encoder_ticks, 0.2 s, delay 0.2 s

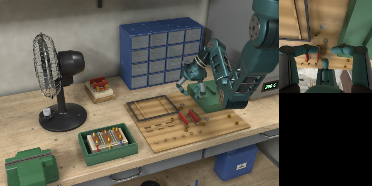R joints 51 21 93 40 -103 112, 394 -277 93, -2 0 -100, -86 -51 1, 38, tips 0 -30 137, 23 13 136, -22 13 136. Torso joints 824. Base. Camera -69 836 833, 48 -70 -53, -82 -57 2
2625,2281,3107,2507,871,3321,38,0,-30,137,23,13,136,-22,13,136,824,0,0,2048

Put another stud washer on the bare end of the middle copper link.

2626,2289,3041,2515,858,3211,36,0,-33,138,21,13,137,-21,12,136,824,0,0,2048
